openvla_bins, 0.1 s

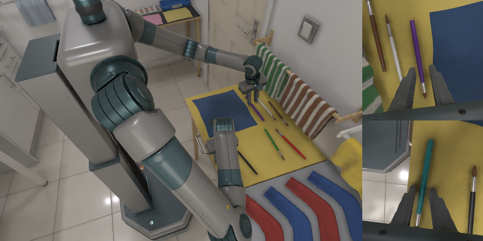R 185 186 951, 10 63 77, 96 -27 10, 28. L 392 -104 1100, 28 56 78, -92 40 4, 28. Base. Camera 1641, -9 -63 -77

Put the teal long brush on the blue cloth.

128 128 128 128 128 128 57 128 129 128 128 128 128 56 128 128 128
